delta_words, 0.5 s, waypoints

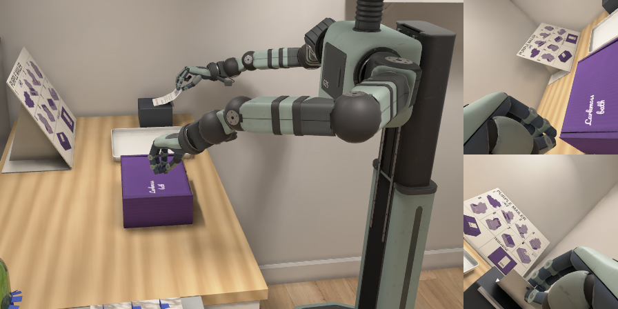R -156 604 2007, -64 73 -25, -71 -68 -16, 0, tips 13 35 104, 20 45 105, 6 45 105, -8 35 49. L -131 559 1233, -26 95 18, 79 31 -53, 0, tips 12 -36 103, 19 -42 105, 3 -42 105, -11 -43 102. Base. Camera 1530, 1 39 92, 100 -3 0

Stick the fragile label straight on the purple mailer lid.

R left 11 up 81 near 43 tipright 1t501505499i499497499m500498499r500501499 L left 1 tipaway 0t500498499i500502500m500500500r500500500 B500500500
